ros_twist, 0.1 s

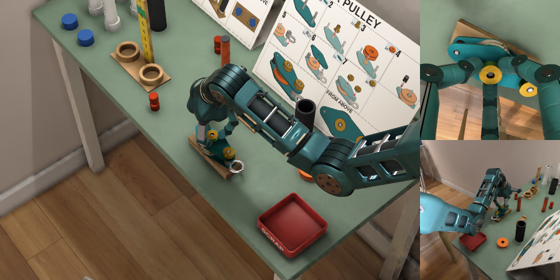R 602 74 67, 0 0 -100, -99 15 0, 21, tips 0 -18 152, 17 10 152, -16 9 152. Base. Camera -105 724 1316, 45 -41 -80, -70 -71 -3

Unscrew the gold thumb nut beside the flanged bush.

twist: {linear: {x: -0.003, y: 0.004, z: 0.000}, angular: {x: -0.01, y: -0.01, z: -0.06}}
gripper: {position: 0.006}
thumb: {thumb_x: 0.000, thumb_y: -0.022, thumb_z: 0.009}
index: {index_x: 0.033, index_y: 0.019, index_z: 0.019}
middle: {middle_x: -0.031, middle_y: 0.016, middle_z: 0.016}
cmd_vel: {linear: {x: 0.000, y: 0.000}, angular: {z: 0.00}}
